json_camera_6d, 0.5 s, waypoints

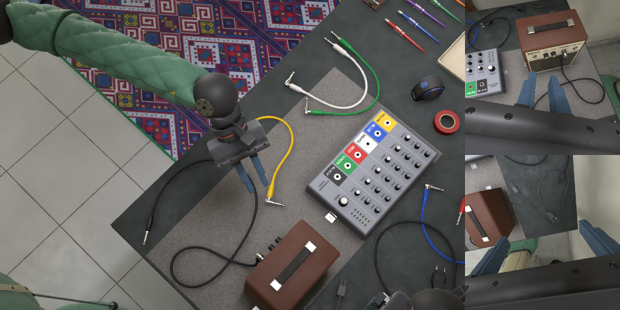R 286 304 1086, -1 34 94, 73 65 -23, 110. L 49 56 1278, 39 80 44, -90 43 1, 20. Camera 2224, 1 -35 -94
{"right": {"position": [0.286, 0.304, 1.086], "rotation": [0.686, -0.680, 0.258, 0.727, 0.647, -0.228], "gripper": 0.110}, "left": {"position": [0.049, 0.056, 1.278], "rotation": [0.186, 0.404, -0.895, -0.901, 0.434, 0.009], "gripper": 0.020}}

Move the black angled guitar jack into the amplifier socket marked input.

{"right": {"position": [0.286, 0.305, 1.086], "rotation": [0.686, -0.680, 0.257, 0.727, 0.647, -0.230], "gripper": 0.110}, "left": {"position": [0.030, 0.190, 1.327], "rotation": [0.375, 0.026, -0.927, -0.686, 0.681, -0.258], "gripper": 0.020}}
